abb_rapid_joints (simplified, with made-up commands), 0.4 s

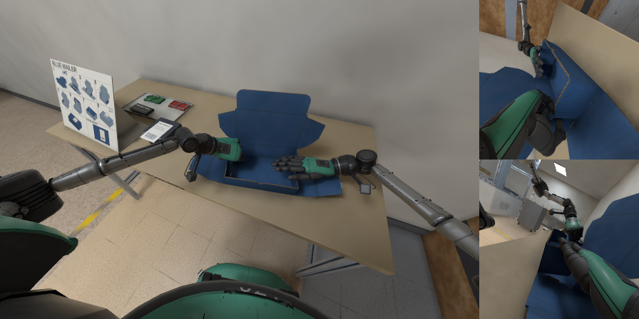R joints 40 44 -49 78 122 -67 -81, 452 -117 806, -15 47 -87, 10 88 46, 30, tips 59 104 71, 27 144 96, 4 153 102, -17 145 98, -39 123 85. L joints 47 54 -61 108 69 -37 -59, 511 113 838, 56 -1 -83, 0 100 -1, 0, tips 18 -39 106, 19 -53 108, 7 -45 63, -10 -43 56, -22 -42 51. Torso joints 262. Base. Head 10 45. Camera 123 15 1310, 62 12 -77, 17 -98 -2
T_ROB_R: MoveAbsJ [40.0,43.5,-49.0,77.8,122.0,-67.4,-80.7], v10, fine, tool0;
T_ROB_R: g_MoveTo 29.5;
T_ROB_R: Set_thumb [59.1,104.2,70.9];
T_ROB_R: Set_index [27.1,143.9,96.4];
T_ROB_R: Set_middle [4.3,153.5,102.0];
T_ROB_R: Set_ring [-17.5,144.7,97.6];
T_ROB_R: Set_little [-39.5,122.7,85.2];
T_ROB_L: MoveAbsJ [46.7,54.1,-60.8,107.6,69.2,-37.1,-59.0], v10, fine, tool0;
T_ROB_L: g_MoveTo 0.0;
T_ROB_L: Set_thumb [17.7,-39.1,105.7];
T_ROB_L: Set_index [19.0,-52.9,108.3];
T_ROB_L: Set_middle [6.5,-44.6,62.6];
T_ROB_L: Set_ring [-10.0,-43.2,55.9];
T_ROB_L: Set_little [-22.0,-42.2,50.6];
Set_torso [261.6];
Set_base [0.0,0.0,0.0];
Set_head [10.1,44.7];

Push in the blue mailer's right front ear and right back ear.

T_ROB_R: MoveAbsJ [40.9,41.4,-49.6,74.4,120.9,-67.9,-82.0], v40, fine, tool0;
T_ROB_R: g_MoveTo 30.4;
T_ROB_R: Set_thumb [53.1,103.7,76.6];
T_ROB_R: Set_index [27.0,143.8,96.5];
T_ROB_R: Set_middle [4.4,153.6,101.8];
T_ROB_R: Set_ring [-18.1,144.9,97.5];
T_ROB_R: Set_little [-40.5,122.6,85.2];
T_ROB_L: MoveAbsJ [46.8,53.6,-61.1,106.7,69.6,-37.3,-59.6], v20, fine, tool0;
T_ROB_L: Set_thumb [19.7,-56.0,97.5];
T_ROB_L: Set_index [24.0,-32.9,89.3];
T_ROB_L: Set_middle [6.5,-44.6,62.5];
T_ROB_L: Set_ring [-10.2,-42.6,55.8];
T_ROB_L: Set_little [-21.4,-41.7,50.9];
